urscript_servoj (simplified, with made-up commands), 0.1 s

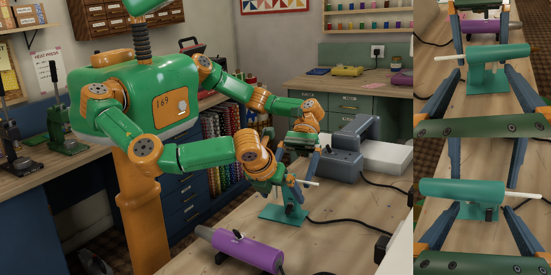R joints 64 13 -58 60 -95 77 -62, 437 30 70, -4 59 -81, 99 12 5, 80. L joints 40 39 -35 75 106 -72 106, 430 79 89, 13 -85 -51, -99 -15 -1, 80. Torso joints 851. Camera 853 -665 545, -63 69 -36, 76 64 -11
right: servoj([1.1135, 0.2296, -1.0148, 1.0484, -1.6512, 1.3361, -1.0878])
right: rq_move(0)
left: servoj([0.6933, 0.6882, -0.6153, 1.3131, 1.8546, -1.2514, 1.8559])
left: rq_move(0)
set_torso([0.851])

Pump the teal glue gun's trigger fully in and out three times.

right: servoj([1.1694, 0.3250, -0.9757, 1.1471, -1.5954, 1.4337, -1.0450])
left: servoj([0.6925, 0.7808, -0.5620, 1.3461, 1.9172, -1.3250, 1.8588])
